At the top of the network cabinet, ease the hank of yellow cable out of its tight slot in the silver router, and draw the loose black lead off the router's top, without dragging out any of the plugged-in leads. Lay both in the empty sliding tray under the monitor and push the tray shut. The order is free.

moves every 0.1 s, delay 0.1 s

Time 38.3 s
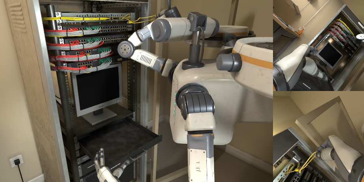C522 R526507532439521576575485564000t515542625i517550625m506545563r490543556l478542551e486548487 L476639407517491598592537488096t515512623i521394624m504394625r487393622l472396602e543622340

R470529493496503493500
R471530492497503493500e494549498
R471531492497503494500e499549498
R472532492496503493500
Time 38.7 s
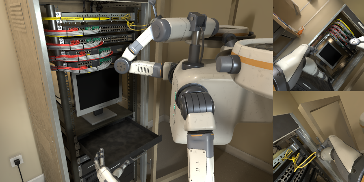C522 R513520528445530578577480561000t515542625i517550625m506545563r490543556l478542551e483569485 L476639407517491598592537488096t515512623i521394624m504394625r487393622l472396602e543622339

R473533492496502493500
R475533492497502493500
R476534492498502493500
R478536492498501493500e516542496
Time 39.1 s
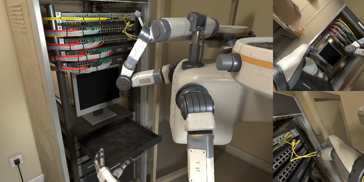C522 R502535525452538579577475559000t515542625i517550625m506545563r490543556l478542551e487589482 L476639407517491598592537488096t515512623i521394624m504394625r487393622l472396602e543622340

R480537491498501493500
R483537491498501494500e520539486
R485538491498500494500e523539479
R486539491498499493500e527537483
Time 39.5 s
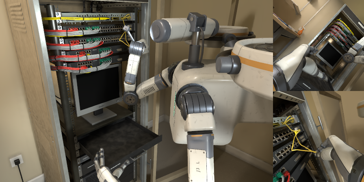C522 R494551521458544579575468558000t514542625i517551625m506545563r490543556l478542551e496607477 L476639407517491598592537488096t515512623i521394624m504394625r487393622l472396602e543622339

R488540492498498494500e531533491
R490541492498498494500e533531493
R492541492498498494500e536530484
R494540492498497494500e538526481
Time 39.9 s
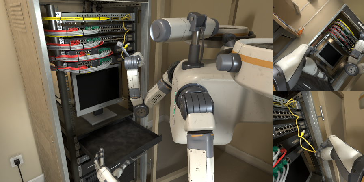C522 R489571516460550577570462561000t514542625i517551625m506545563r490543556l478542551e511621472 L476639407517491598592537488096t515512623i521394624m504394625r487393622l472396602e543622339

R495541493498496495500e540523488
R494541493498495495500e539519496
R493541493497494495500
R494540492497494495500
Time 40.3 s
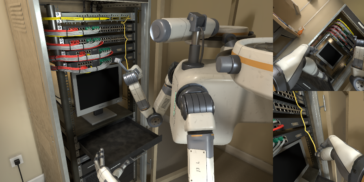C522 R486587514459554574563459565000t514542625i517551625m506545563r490543556l478542551e528630470 L476639407517491598592537488096t515512623i521394624m504394625r487393622l472396602e543622340

R494541492497494495500
R493541491496494495500
R493539490495494495500
R492539488495494495500e522502498
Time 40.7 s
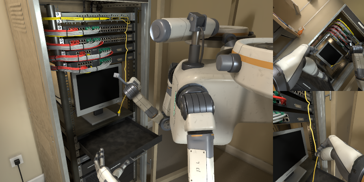C522 R484605510457561567554458573000t514542625i517551625m506545563r490543556l478542551e542632468 L476639407517491598592537488096t515512623i521394624m504394625r487393622l472396602e543622339

R492539488495494496500e519501498
R493539487494495496500e517501496
R493539486494495495500
R493539486494495495500
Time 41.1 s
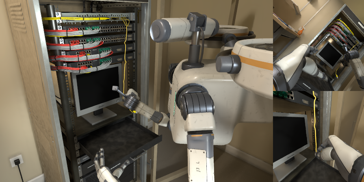C522 R481623504457568559545460580000t514542625i517551625m506545563r490543556l478542551e549633467 L476639407517491598592537488096t515512623i521394624m504394625r487393622l472396602e543622339

R492538486494494496500
R492538486494494496500e508500498
R492538486494494496500e504500503
R493538486494494496500e503500503
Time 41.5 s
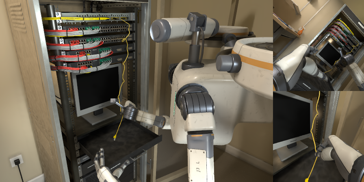C522 R478640498457576549536465586000t514542625i517551625m506545563r490543556l478542551e553633466 L476639407517491598592537488096t515512623i521394624m504394625r487393622l472396602e543622339

R493539487494494496500
R494538487493494496500
R494538486493494496500
R495537487494494496500
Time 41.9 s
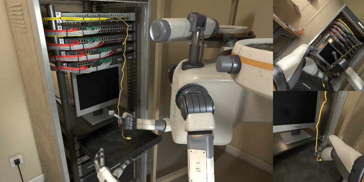C522 R475657491458582538526471592000t514542625i517551625m506545563r490543556l478542551e554633465 L476639407517491598592537488096t515512623i521394624m504394625r487393622l472396602e543622339

R495535492494494496500e498500506
R495533498495495496500e494501517
R493528505496495496500e492500522
R493523511497495495500e492500519
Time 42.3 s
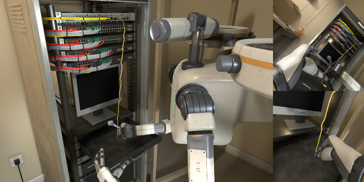C522 R473672489461587529518477596000t514542625i517551625m506545563r490543556l478542551e552633470 L476639407517491598592537488096t515512623i521394624m504394625r487393622l472396602e543622339

R494519512497496495500e492499518
R495516512498497496500e492499518
R497509507499498498500e495499512
hold
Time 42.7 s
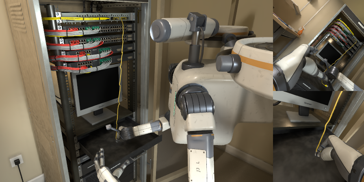C522 R470680494465591524511479597000t514542625i517551625m506545563r490543556l478542551e549632477 L476639407517491598592537488096t515512623i521394624m504394625r487393622l472396602e543622339

hold
hold
hold
hold
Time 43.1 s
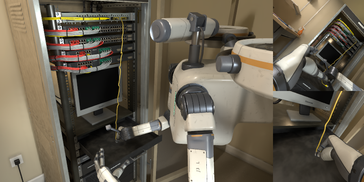C522 R470680494465591523511479597000t514542625i517551625m506545563r490543556l478542551e549632477 L476639407517491598592537488096t515512623i521394624m504394625r487393622l472396602e543622339

hold
hold
hold
hold
